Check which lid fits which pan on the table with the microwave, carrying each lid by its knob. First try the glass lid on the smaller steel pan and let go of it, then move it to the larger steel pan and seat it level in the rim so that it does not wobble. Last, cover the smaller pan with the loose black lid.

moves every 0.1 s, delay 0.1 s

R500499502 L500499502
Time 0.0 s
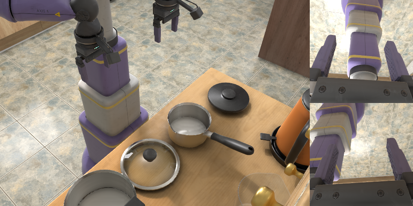C547 R459632403500600500434500425068e404576406 L506632447500600500434500425068e517587502

R500501502 L500501502
R500505501e502507500 L500505501e498507499
R500510501e501513500 L499510501e496515499
R499514502e501518500 L499515502e496520499
R499519502e502521500 L500519502e497522500
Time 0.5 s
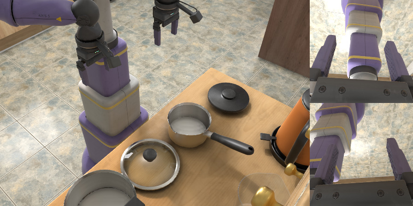C547 R459635403500600500434500425068e404579406 L506635447500600500434500425068e516590502

R500523502e502523501 L500524502e496524500
R500524502e503523501 L500524501e496524499
R500523501e502523501 L500522501e497523499
R499520501e502522500 L500521502e498522499
R499519502e501521500 L500520502e499522499
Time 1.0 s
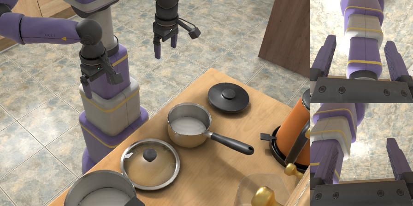C547 R459648403500600500434500425068e404591407 L506648447500600500434500425068e514603502

R500520502e502521500 L500519501e499522499
R500519501e502521499 L500518501e499521499
R500518501e502521499 L500519502e499521499
R499519501e502521500 L499521502e498522499
R499519501e501521500 L499520502e498522499
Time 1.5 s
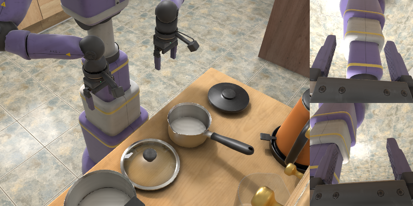C547 R459660403500600500434500425068e404602407 L506660447500600500434500425068e513615502

R500519501e502521499 L500519502e499521499
R500519502e502521499 L500519501e499521498
R500519502e502521499 L500519501e499521498
R500519501e502521499 L500519501e499522499
R500519501e502521499 L500520501e498522499
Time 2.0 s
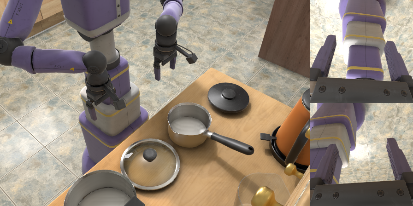C547 R459671403500600500434500425068e404614406 L506671447500600500434500425068e512628502

R500518502e502521500 L500519502e498522499
R499519502e501521500 L499519502e498522499
R499519501e501521499 L499519501e498522498
R500516501e501520498 L500516501e499522498
R500511501e501517498 L500511501e499519498
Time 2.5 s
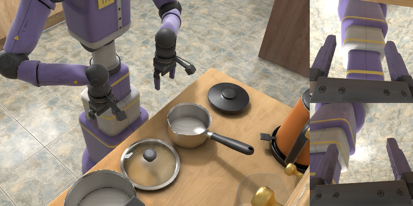C547 R459682403500600500434500425068e404625406 L506682447500600500434500425068e511640502

R500505501e501510499 L500505501e498512498
Le498504499
hold
hold
hold
R505497497499500499500 L508498501
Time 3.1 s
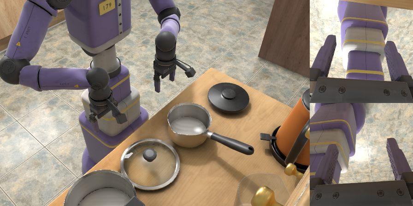C547 R459684403500600500434500425068e403629406 L506684447500600500434500425068e510646502

R512492492498500498500 L517495500499500499500
R520488485496500497500 L528492499498500498500
R527486478495500495500 L537490498497500497500
R533487473495500494500 L544490497497500497500
R536489471494500493500 L548491497497500496500
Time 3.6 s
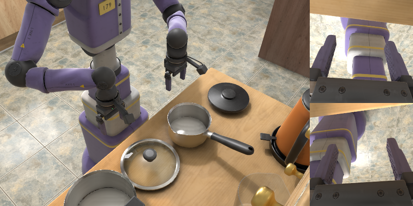C547 R467679396505600495434500425068e409631404 L518681446502600498434500425068e515643502

R536492470494500493500 L549494497497500496500
R534496471494500494500 L549497497496500496500
R529500476494500495500 L548499498496500496500
R524502481495500495500 L546501498497500496500
R516503487497500496500 L539503498497500497500
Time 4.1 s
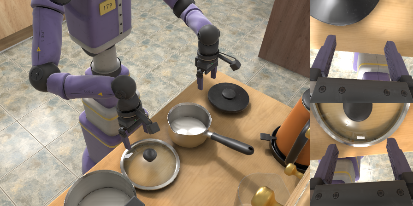C547 R487677380515598486434500425068e425633402 L546678444509599492434499425068e524636501

R509502492498500498500 L531504498498500497500
R504500497498500499500 L521503499499500497500
L513501500499500498500
L505500501
hold
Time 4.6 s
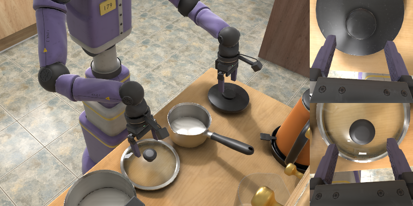C547 R492678375519597483434499425068e430633402 L562680443512599489434500425068e527631497

R499500501 L499500501
hold
hold
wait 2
L498499502
R498498502 L498498503
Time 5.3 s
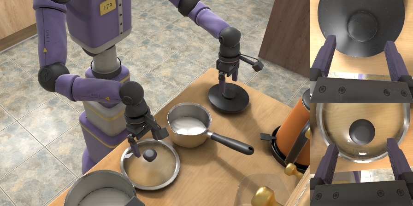C547 R492678375519597483434499425068e430633402 L562681442513599489434500425068e527631497

hold
hold
hold
R502505498
R504512496
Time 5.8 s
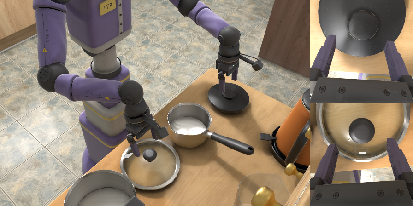C547 R492678375519597483434499425068e429633402 L562680443513599489434500425068e527632497

R505516496
R504517497
R502514498
R500509500
hold
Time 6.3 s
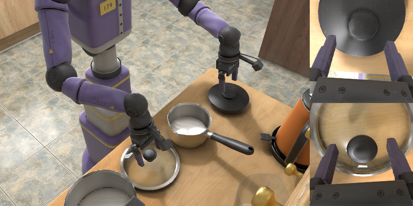C547 R495687373519597483434500425068e434634404 L562680443513599489434500425068e527632497

R499500501
R499499501500500500460
R499499501500500500460
R499499501500500499460
R499499501500500499460
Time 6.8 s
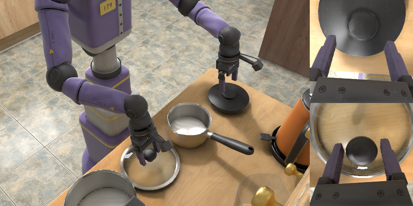C547 R494687373519597483434500425044e434635404 L562680443513599489434500425068e527632497

R499499501500500500490
R499499501500500500490
R499499501500500500490
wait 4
R500491501
R500481501
R499469501
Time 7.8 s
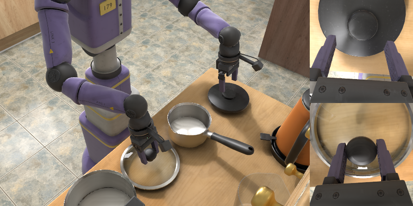C547 R495686373519597483434500425040e434634404 L562680443513599489434500425068e527632497

R499460502
R503453506
R509453510
R519467521
R529481530
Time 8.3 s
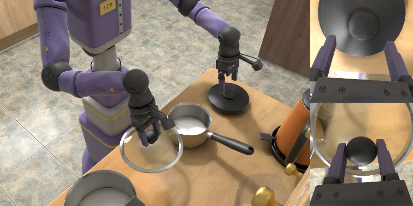C547 R496665375519597483434500425040e434629399 L562680443513599489434500425068e527632497

R534490535
R535496537
R534499536
R532500534
R527502530
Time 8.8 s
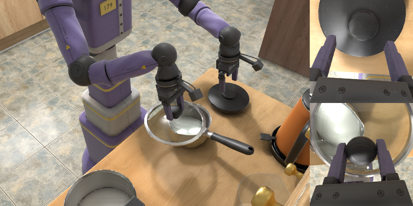C547 R515661393519597483434499425040e451630405 L562680443513599489434500425068e527632497

R521504524
R513505515
R505506508
R500504504
hold
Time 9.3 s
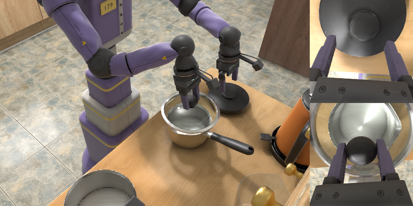C547 R525664404519597483434499425040e461630412 L562680443513599489434500425068e527632497

R498498500
hold
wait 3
R498498499
hold
hold
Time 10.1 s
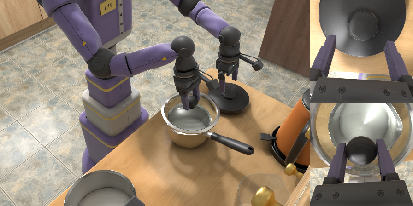C547 R525664404519597483434500425040e461630413 L562680443513599489434500425068e527632497

hold
R497503501
R497508500
R497509500
R498508500
R498507500
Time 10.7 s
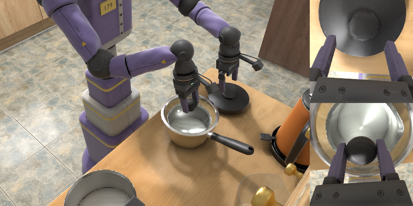C547 R525667404519597483434500425040e460631413 L562680443513599489434500425068e527632497

R498504501
hold
R498500501
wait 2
R498501500500500500528
hold
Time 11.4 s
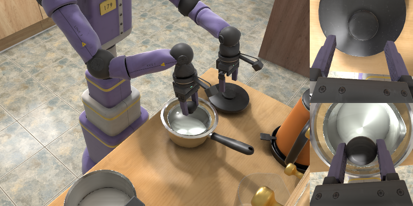C547 R525670404519597483434500425040e460632414 L562680443513599489434500425068e527632497

hold
L498499500
hold
hold
R498495501
